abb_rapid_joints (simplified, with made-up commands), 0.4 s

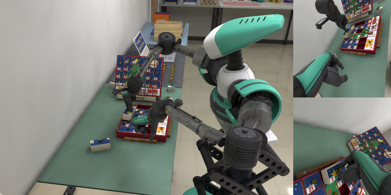R joints 120 36 -118 103 77 -100 130, 512 -218 89, -10 -6 -99, 36 -93 2, 2, tips 15 33 124, 16 56 126, 6 44 68, -10 41 60, -22 41 55. L joints 112 64 -101 126 89 -50 8, 443 101 130, 0 0 -100, -57 82 0, 10, tips 15 -29 125, 15 -65 125, 7 -44 74, -10 -40 66, -21 -40 59. Torso joints 200. Base. Camera 533 1078 826, -8 -88 -46, -100 9 0
T_ROB_R: MoveAbsJ [120.0,36.4,-118.4,103.4,77.2,-100.3,129.5], v10, fine, tool0;
T_ROB_R: g_MoveTo 1.7;
T_ROB_R: Set_thumb [15.1,33.1,124.3];
T_ROB_R: Set_index [16.0,55.8,126.1];
T_ROB_R: Set_middle [6.5,43.9,68.3];
T_ROB_R: Set_ring [-9.8,41.4,60.3];
T_ROB_R: Set_little [-21.7,40.5,54.8];
T_ROB_L: MoveAbsJ [112.5,63.8,-101.0,126.2,89.0,-50.0,8.4], v10, fine, tool0;
T_ROB_L: g_MoveTo 9.8;
T_ROB_L: Set_thumb [15.2,-29.4,124.7];
T_ROB_L: Set_index [15.0,-64.8,125.4];
T_ROB_L: Set_middle [6.6,-43.7,74.1];
T_ROB_L: Set_ring [-9.9,-39.9,65.9];
T_ROB_L: Set_little [-21.2,-39.5,59.2];
Set_torso [199.6];
Set_base [0.0,0.0,0.0];

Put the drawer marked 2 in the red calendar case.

T_ROB_R: MoveAbsJ [119.0,36.2,-118.7,103.2,76.5,-99.7,130.0], v30, fine, tool0;
T_ROB_R: g_MoveTo 0.0;
T_ROB_R: Set_thumb [15.8,40.0,122.6];
T_ROB_R: Set_index [17.0,49.7,124.2];
T_ROB_R: Set_middle [6.5,43.9,68.9];
T_ROB_R: Set_ring [-9.9,41.6,60.0];
T_ROB_R: Set_little [-21.5,40.5,54.7];
T_ROB_L: g_MoveTo 9.6;
T_ROB_L: Set_thumb [15.3,-29.5,124.7];
T_ROB_L: Set_index [14.8,-64.6,125.3];
T_ROB_L: Set_middle [6.6,-43.9,74.2];
T_ROB_L: Set_ring [-10.0,-40.0,65.8];
T_ROB_L: Set_little [-20.9,-39.4,59.3];
Set_base [0.1,0.1,0.0];
